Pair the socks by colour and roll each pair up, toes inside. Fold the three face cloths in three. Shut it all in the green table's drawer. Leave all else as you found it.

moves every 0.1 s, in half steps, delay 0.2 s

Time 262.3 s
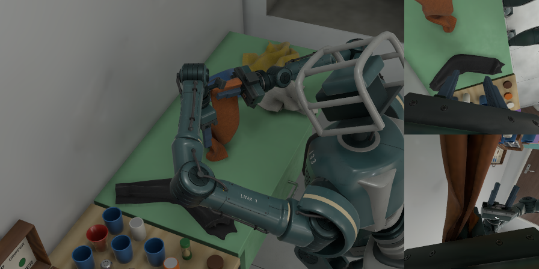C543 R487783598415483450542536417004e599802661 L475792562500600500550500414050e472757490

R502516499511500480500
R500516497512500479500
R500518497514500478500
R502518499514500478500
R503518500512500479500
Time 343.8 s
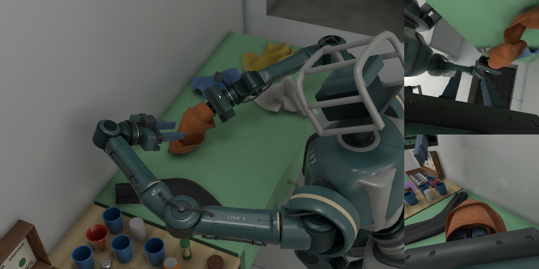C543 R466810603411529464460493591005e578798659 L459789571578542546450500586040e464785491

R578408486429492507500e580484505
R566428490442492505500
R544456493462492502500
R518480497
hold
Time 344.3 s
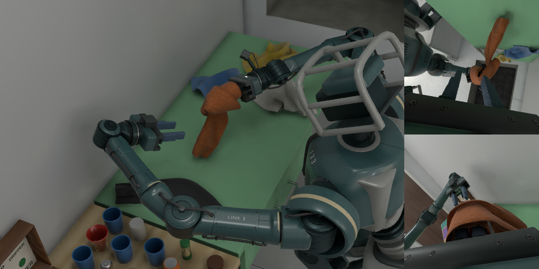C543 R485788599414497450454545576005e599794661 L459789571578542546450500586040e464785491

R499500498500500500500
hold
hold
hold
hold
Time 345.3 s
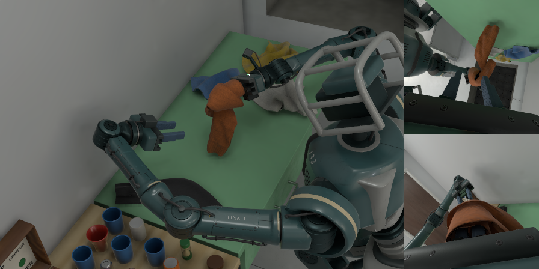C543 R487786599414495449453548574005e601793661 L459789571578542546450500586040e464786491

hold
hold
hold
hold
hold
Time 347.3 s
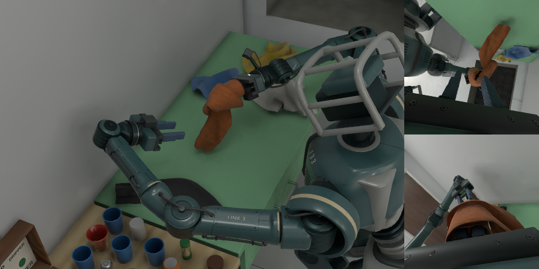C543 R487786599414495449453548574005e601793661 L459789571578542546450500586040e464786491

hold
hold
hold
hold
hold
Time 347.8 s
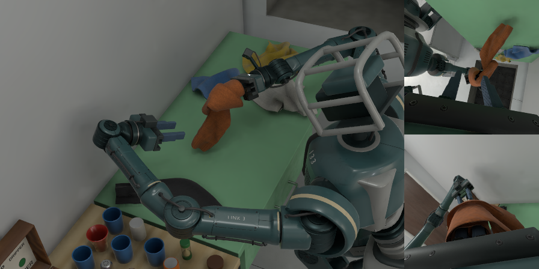C543 R487786599414495449453548574005e601793661 L459789571578542546450500586040e464786491

hold
hold
hold
hold
hold
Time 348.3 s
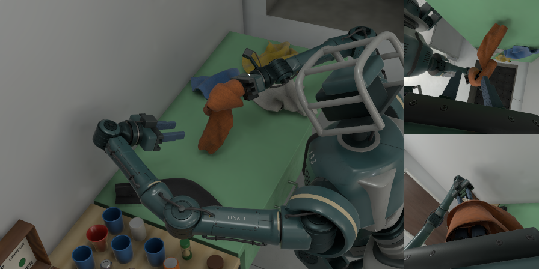C543 R487786599414495449453548574005e601793661 L459789571578542546450500586040e464786491

hold
hold
hold
hold
hold
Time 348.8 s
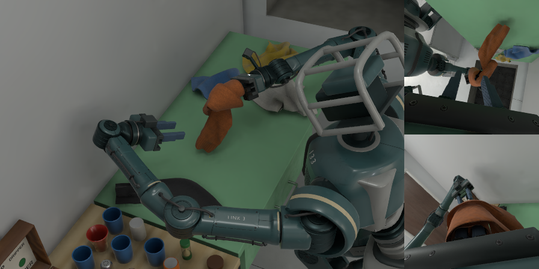C543 R487786599414495449453548574005e601793661 L459789571578542546450500586040e464786491

hold
hold
hold
hold
hold
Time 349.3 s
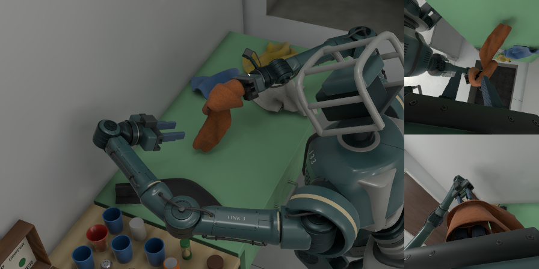C543 R487786599414495449453548574005e601793661 L459789571578542546450500586040e464786491

hold
hold
hold
hold
hold
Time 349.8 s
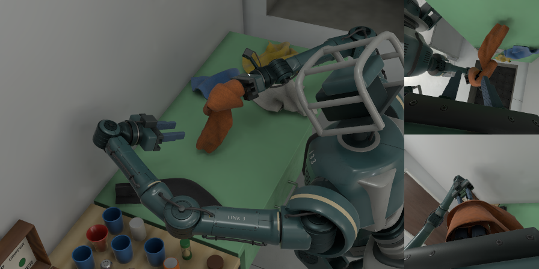C543 R487786599414495449453548574005e601793661 L459789571578542546450500586040e464786491

hold
hold
hold
hold
hold
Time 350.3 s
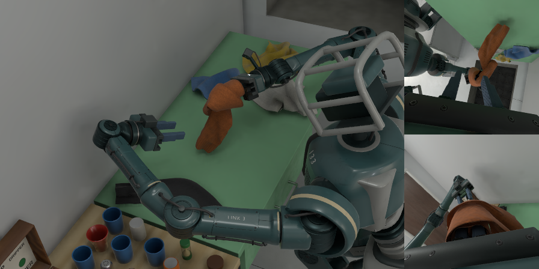C543 R487786599414495449453548574005e601793661 L459789571578542546450500586040e464786491

hold
hold
hold
R500500500496500498500
R500500500489500495500
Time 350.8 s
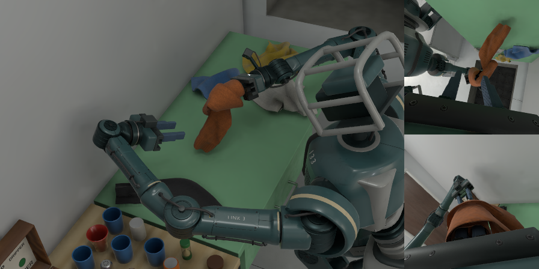C543 R487786599414495449453548574005e601793661 L459789571578542546450500586040e464786491

R500500500480498489500
R500500500473498482500
R500498500464498477500
R500502500453498472500
R500500500442496467500e500498500 Le501500502
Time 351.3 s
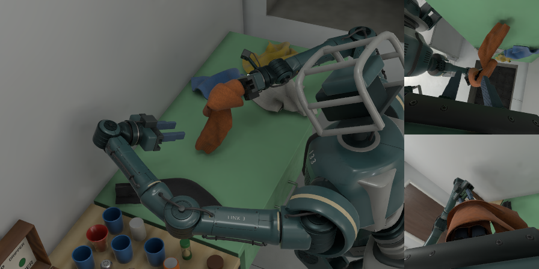C543 R487786599414495449458564564005e601793661 L459789571578542546450500586040e464785491

R500500500436496462500
R500500500432496460500
R500502500431496458500
R500500500428496458500
R500500500428496458500
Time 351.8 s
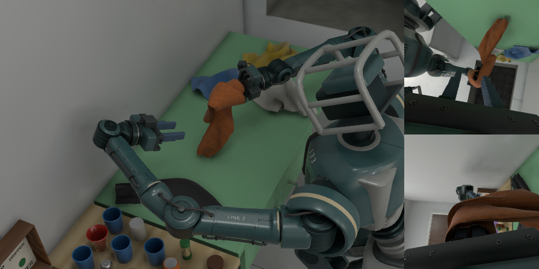C543 R487786599414495449486598514005e601793661 L459789571578542546450500586040e464786491

R500500500430496457500
R500498500430496457500
R500500500429496459500
R500500500429496459500
R500500500430496457500
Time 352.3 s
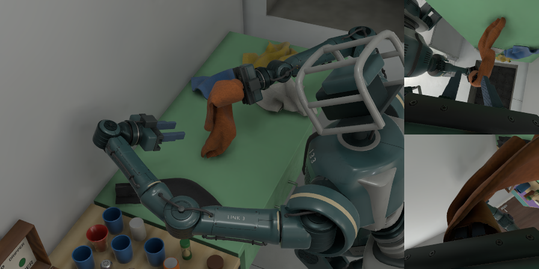C543 R487786599414495449525582449005e601793661 L459789571578542546450500586040e464786491

R500498500430496457500
R500500500428496458500
R500502500428496458500
R500500500430496457500
R500500500431496458500
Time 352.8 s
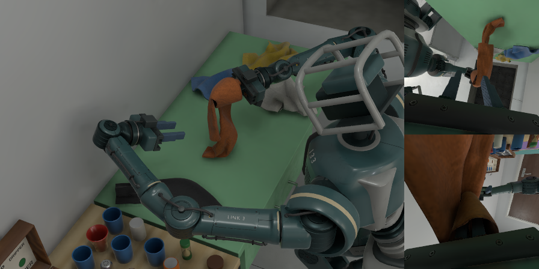C543 R487786599414495449550517415005e601793661 L459789571578542546450500586040e464786491

R500500500431498458500
R500500500430496457500
R500498500428496458500
R500500500429496459500
R500500500431496458500
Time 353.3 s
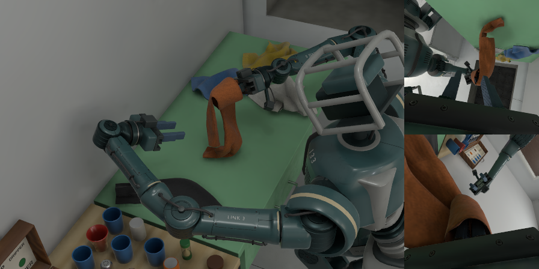C543 R487786599414495449544442432005e601793661 L459789571578542546450500586040e464786491

R500500500430496457500
R500500500431496458500
R500500500433496461500
R500500500440498464500
R500500500449498470500
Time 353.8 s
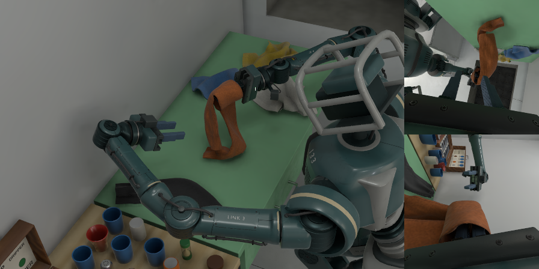C543 R487786599414495448513402488005e601793661 L459789571578542546450500586040e464786491

R500500500461498476500
R500500500469498480500
R500498500479498488500
R500500500487498492500
hold
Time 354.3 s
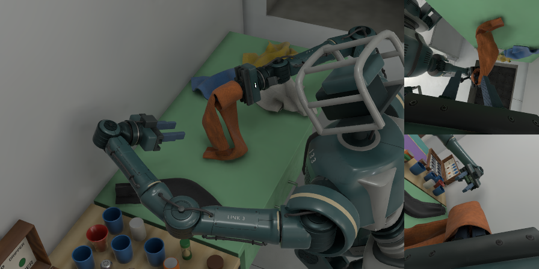C543 R487786599414495449488405529005e601793661 L459789571578542546450500586040e464786491

hold
hold
hold
hold
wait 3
R500500500495500496500
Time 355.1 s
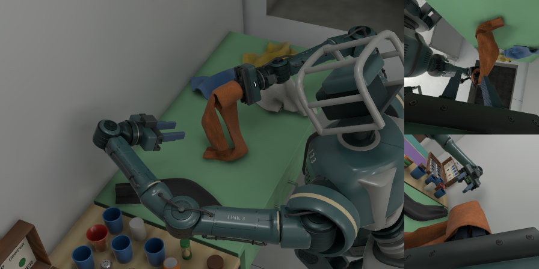C543 R487786599414495448486406532005e601793661 L459789571578542546450500586040e464786491

R500500500488500494500
R500500500481500491500
R500500500474498484500
R500500500464498477500
R500500500453498472500
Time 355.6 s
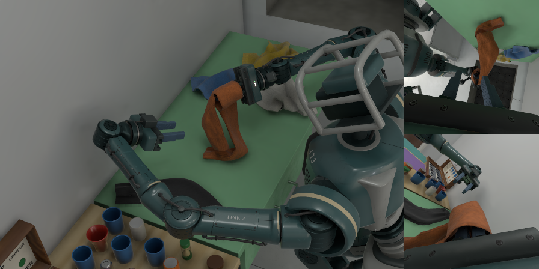C543 R487786599414495449481411542005e601794661 L459789571578542546450500586040e464786491

R500502500441496466500
R500500500436496462500
R500498500432496460500
R500500500430496457500
R500500500430496457500
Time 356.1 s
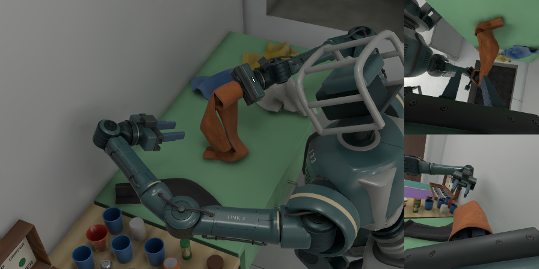C543 R487786599414495449457453577005e601793661 L459789571578542546450500586040e464786491

R500500500429496459500
R500500500428496458500
R500500500430496457500
R500498500431496458500
R500502500431496458500
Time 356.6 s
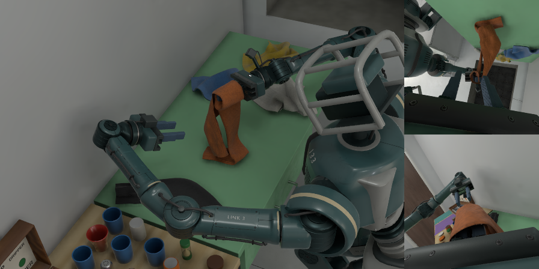C543 R487786599414495449450531581005e601793661 L459789571578542546450500586040e464786491

R500500500429496459500
R500500500429496459500
R500500500430496457500
R500500500430496457500
R502500499431496458500e500494500 Le501500502
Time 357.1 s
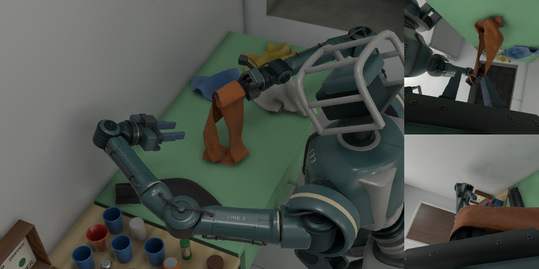C543 R486786599414495449473589536005e601793661 L459789571578542546450500586040e464786491

R500500500429496459500
R500500500428496458500
R500502500430496457500
R500498500431496458500
R500498500429496459500
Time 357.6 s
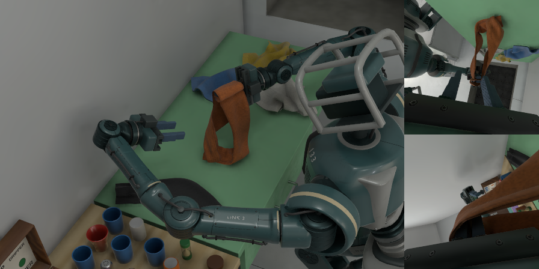C543 R487786599414495449512595470005e601793661 L459789571578542546450500586040e463786491

R500500500428496458500
R500500500430496457500
R500500500431496458500
R500500500433498461500
R500500500440498464500
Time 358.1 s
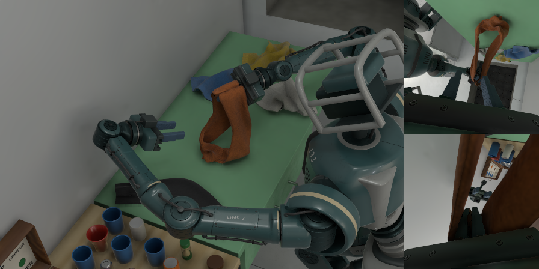C543 R487786599414495449544544422005e601793661 L459789571578542546450500586040e463786491

R500498500449496470500
R500500500461498476500
R500502500469498480500
R500500500479498488500
R498500501487500492500
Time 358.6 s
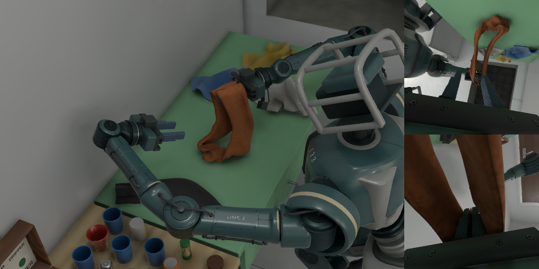C543 R487786599414495449551489415005e601793661 L459789571578542546450500586040e464786491

hold
R502500499
hold
R500500500500500500500
hold
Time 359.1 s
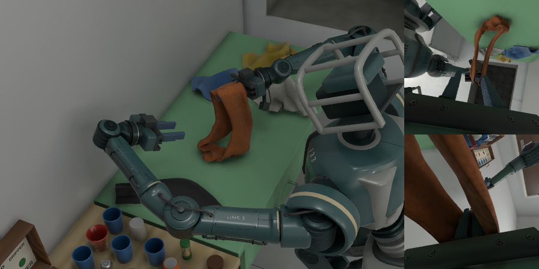C543 R487786599414495449551479417005e601793661 L459789571578542546450500586040e463786491

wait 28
L503502508502500496540e501516509
L508506519505500489540e502524513
L517510534510500483540e501538519
L522510545514498478535e502554530
L527516552514498475500e507568537
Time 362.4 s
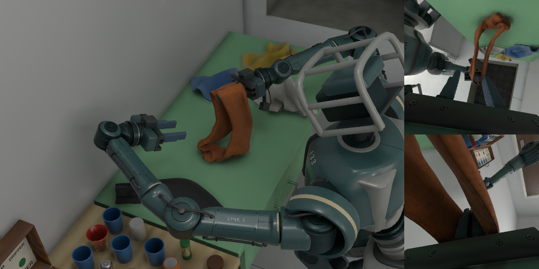C543 R487787599414495449551479417005e601793661 L460790572580538546450500586050e464789492

L528514554514500475500e513564540
L533512553513500481500e514550537
L538514549508500487500e514540530
L549514541e512536514
L559512534e508532504
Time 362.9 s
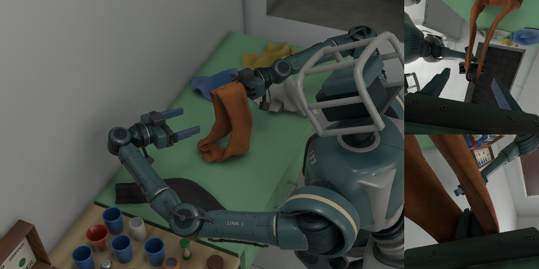C543 R487786599414495449551479417005e601793661 L468793586585515550449500586085e466804502

L552508525
L535506514
L516502506
L506500501
L500500500
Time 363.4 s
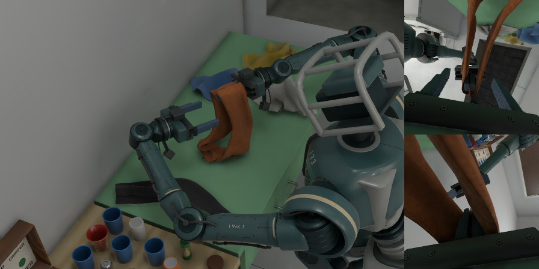C543 R487786599414495449551479417005e601793661 L481796595586512550449500586085e468811504

hold
L501500502
L509500506
L517502510
L530504518
L537502525
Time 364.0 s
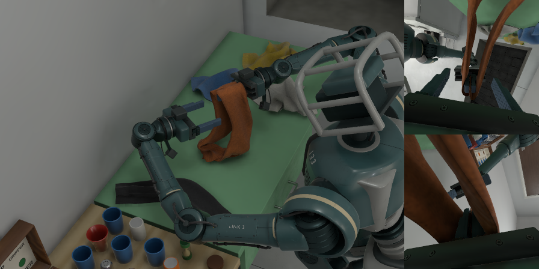C543 R487786599414495449551479417005e601793661 L482796595586512550449500586085e468811504

L541502527
L543504526
L541504527
L540502525
L532502521
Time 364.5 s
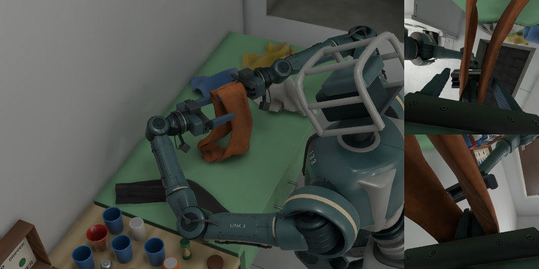C543 R487786599414495449551479417005e601793661 L492797602586512550449500586085e470814507

L522502514
L510500507
hold
L500500500
hold
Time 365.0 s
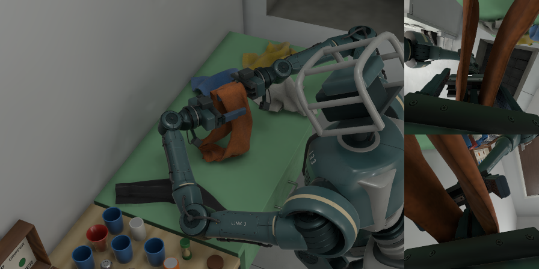C543 R487786599414495449551479417005e601793661 L499798606586512550449500586085e472815510

L500500500500498500460
L500500500500500500460
L499500498500500500460
L500500500500500500460
L500500500500500500460
L500500500500500500460
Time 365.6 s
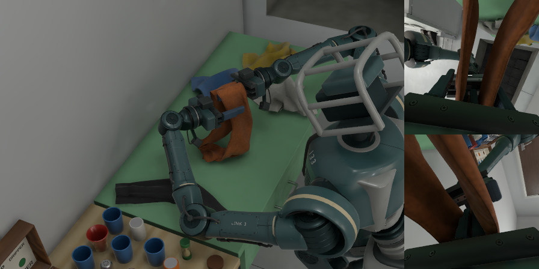C543 R487786599414495449551479417005e601793661 L499798606585512551449500586064e471815510

L500500500500500500460
L500500500500500500463
hold
hold
hold
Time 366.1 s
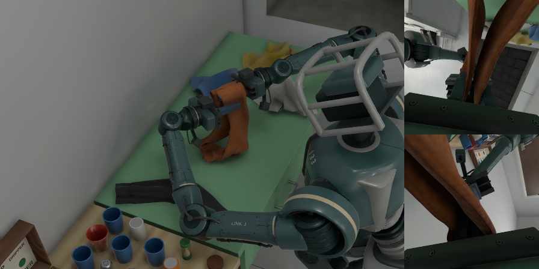C543 R487786599414495449551479417005e601793661 L499798606585512551449500586019e471815510

hold
hold
hold
hold
hold
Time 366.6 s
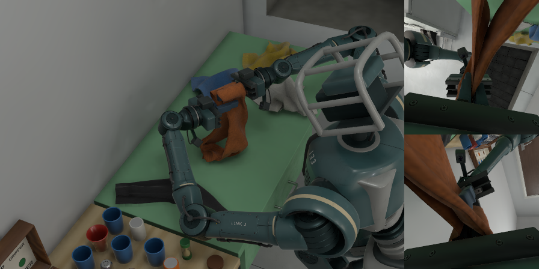C543 R487786599414495449551479417005e601793661 L499798606585512551449500586004e471815510

hold
R500500500500500500513 L500496500
L500494500
L500490500
L502488499
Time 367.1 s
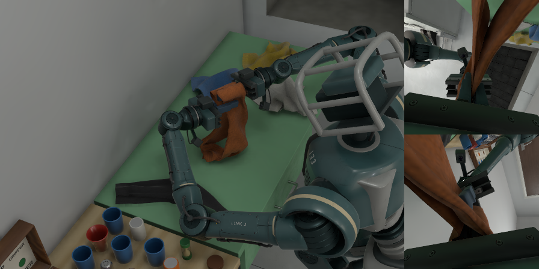C543 R487786599414495449551479417007e601793661 L499797606585512551449500586004e471815510

L500490500e496490498
L500492500e496490498
hold
hold
hold
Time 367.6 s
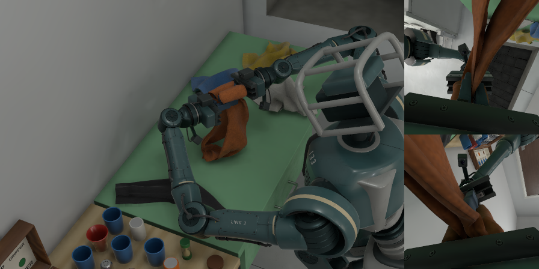C543 R487786599414495449551479417018e601793661 L499795606585512551449500586004e471813510

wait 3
R506500505
R514502510
R522502514
R526502516
R529500516
